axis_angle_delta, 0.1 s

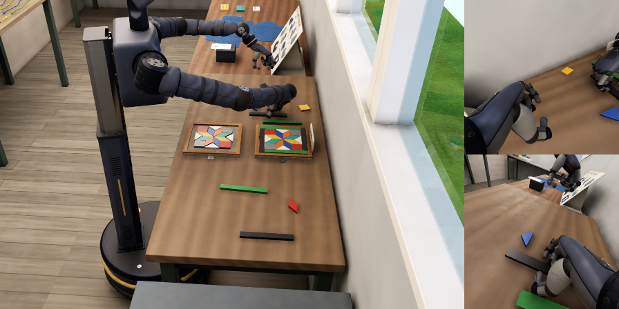R 579 66 10, -32 13 -94, 29 96 4, 18, tips 17 22 106, 17 68 108, 6 44 74, -10 40 66, -22 39 60. L 621 301 113, -5 -33 -94, -97 26 -4, 19, tips 17 -23 106, 17 -70 108, 6 -44 74, -10 -40 66, -22 -39 59. Base. Camera 44 -1705 1095, 17 80 -58, 98 -20 0

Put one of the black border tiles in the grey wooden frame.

right position: 0.0 0.0 -0.6; gripper: 1.6; thumb: 0.0 0.1 0.0; index: 0.0 -0.1 -0.1; middle: -0.1 0.0 0.0; ring: 0.0 0.1 0.0; little: 0.1 0.0 0.0
left position: 0.0 0.0 0.0; gripper: 2.0; thumb: 0.0 0.0 0.0; index: 0.0 0.0 0.0; middle: 0.0 0.0 0.0; ring: 0.0 0.0 0.0; little: 0.0 0.1 -0.1
